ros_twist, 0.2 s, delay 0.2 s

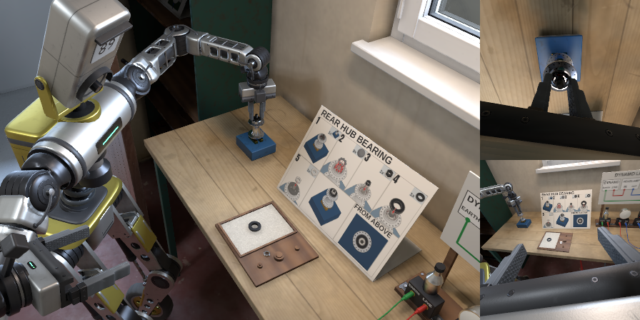R 321 -373 441, 47 84 -26, 88 -46 10, 110. L 356 468 144, 0 0 -100, 86 51 0, 25. Base. Camera 664 -742 1019, -22 73 -65, 96 29 0

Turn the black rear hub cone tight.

right_twist: {linear: {x: 0.000, y: 0.000, z: 0.000}, angular: {x: 0.00, y: 0.00, z: 0.00}}
right_gripper: {position: 0.110}
left_twist: {linear: {x: 0.000, y: 0.000, z: 0.000}, angular: {x: 0.00, y: 0.00, z: 0.00}}
left_gripper: {position: 0.012}
cmd_vel: {linear: {x: 0.000, y: 0.000}, angular: {z: 0.00}}
